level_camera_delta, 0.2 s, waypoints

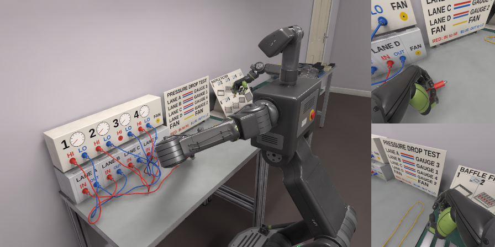R 304 536 1563, -27 86 -43, -85 0 52, 4, tips 18 33 106, 18 61 108, 6 43 74, -10 40 66, -22 39 59. L -21 712 1122, 33 89 31, 68 0 -73, 0, tips 18 -37 105, 19 -55 107, 7 -44 65, -9 -41 58, -21 -40 52. Base. Camera 738, -3 42 91, 100 6 0

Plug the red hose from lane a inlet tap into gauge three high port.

R500500500500500500501t500500500i500500500m500500500r500500500l501500499 L495490497500495500500t500496498i501505498m500500499r499499499l500500500
